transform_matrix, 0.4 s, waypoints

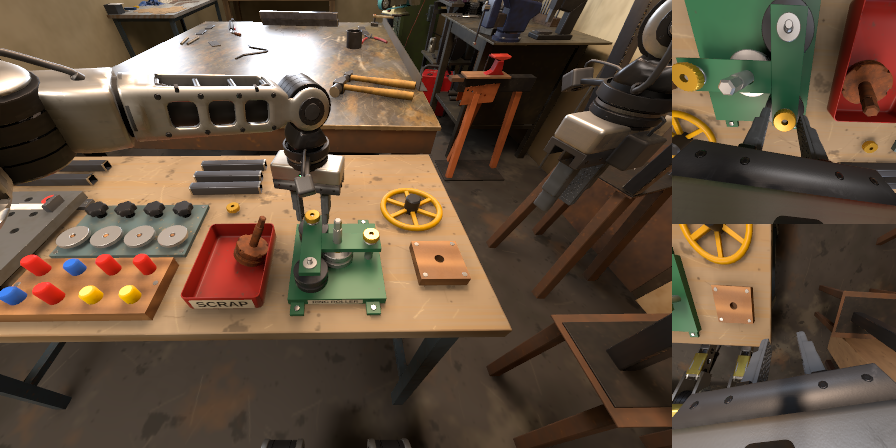R 419 -324 982, 0 0 -100, 29 -96 0, 36. L 486 44 882, 0 0 -100, 18 98 0, 38. Base. Head 0 46. Camera 121 0 1232, 70 0 -72, 0 -100 0
right matrix: 0.956 0.292 0.000 0.419 0.292 -0.956 0.001 -0.324 0.000 -0.001 -1.000 0.982; gripper: 0.036
left matrix: -0.983 0.182 -0.001 0.486 0.182 0.983 -0.005 0.044 0.001 -0.005 -1.000 0.882; gripper: 0.038
base: 0.000 0.000 0.000
head: 0.000 0.798

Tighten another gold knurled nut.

right matrix: 0.956 0.293 0.000 0.419 0.293 -0.956 0.001 -0.324 0.001 -0.001 -1.000 0.982
left matrix: -0.768 -0.641 0.002 0.486 -0.641 0.768 -0.004 0.044 0.001 -0.005 -1.000 0.882
head: 0.001 0.795
